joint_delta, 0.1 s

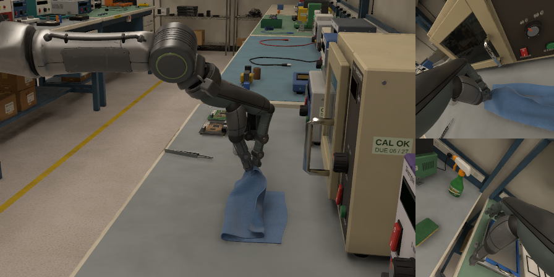R joints 25 43 94 40 -79 10, 689 -495 1092, 0 0 -100, 100 0 0, 114, tips 18 -13 147, 25 124 148, 5 125 149, -15 125 145, -33 123 122. L joints 13 42 75 15 -52 38, 650 671 935, 13 8 -99, -81 -57 -15, 0, tips 19 -44 150, 21 -59 149, 7 -53 75, -12 -50 67, -26 -50 61. Torso joints 933. Camera 704 -190 1253, -15 94 -31, 99 16 1

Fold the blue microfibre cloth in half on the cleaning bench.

R499501501501500501500 L508486479466514518501t501476492i502518492m500500500r500499500l501501500
